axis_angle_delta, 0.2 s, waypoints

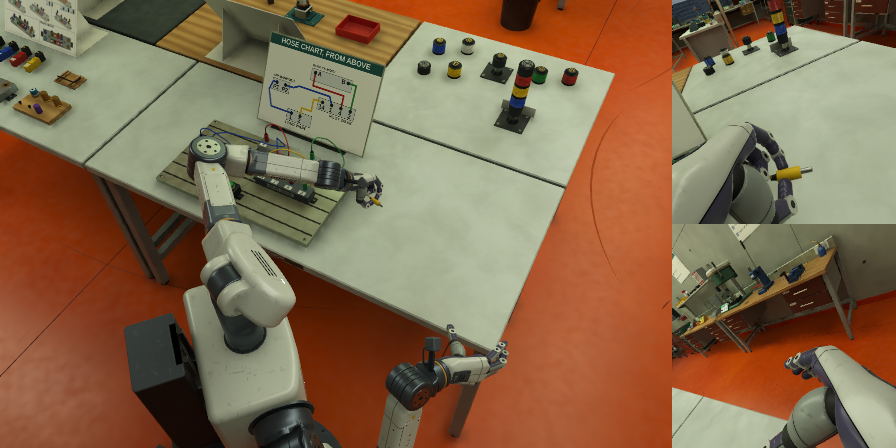R 520 -82 235, 58 72 -38, 76 -65 -6, 96, tips 15 -12 123, 21 106 124, 4 106 125, -13 107 122, -28 104 102. L 507 489 69, 24 -27 -93, -80 -60 -4, 2, tips 17 -34 106, 20 -57 108, 7 -45 62, -10 -42 56, -22 -42 51. Base. Camera 77 -557 1400, 18 60 -78, 94 -33 -4

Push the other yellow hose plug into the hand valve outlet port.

right position: 0.0 0.0 0.0
left position: 0.5 1.4 4.9; rotation: 0.87 0.43 -0.25 10.2; gripper: 0.0; thumb: 0.3 -1.3 -0.7; index: 0.1 1.2 -0.8; middle: 0.0 0.0 0.0; ring: 0.0 0.0 0.0; little: 0.1 0.1 0.0
base: 0.0 0.0 0.0
